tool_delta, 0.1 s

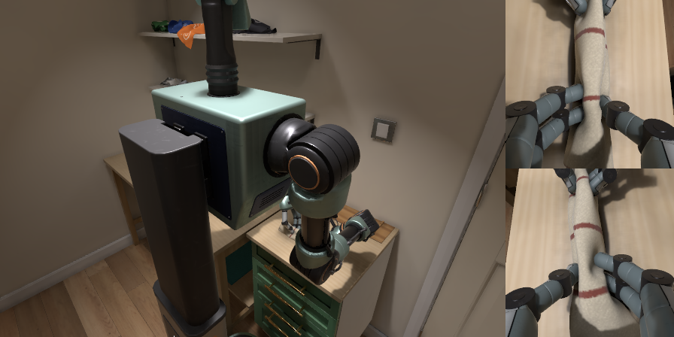R 234 785 815, -51 77 39, 74 16 65, 12, tips 0 -15 146, 12 13 147, -12 15 147. L 153 784 904, 19 85 -49, -74 -20 -65, 7, tips 0 14 145, 12 -13 146, -12 -9 144. Base. Camera 816, -1 48 88, 100 3 0

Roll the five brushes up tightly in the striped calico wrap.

R500500500500500500502t500499500i500503500m500501500 L498500501500500500496t500497499i500502500m500499501
